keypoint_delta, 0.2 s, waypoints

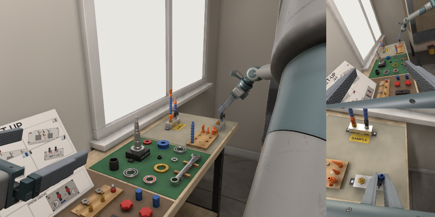R 314 425 1257, -51 81 30, 50 0 86, 15. L -208 196 388, 25 22 94, 94 19 -29, 128. Base. Camera 525, 0 31 95, 100 1 0

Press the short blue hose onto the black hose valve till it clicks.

R500500501493501486508501512 L500500500500500500500499500 B500500500
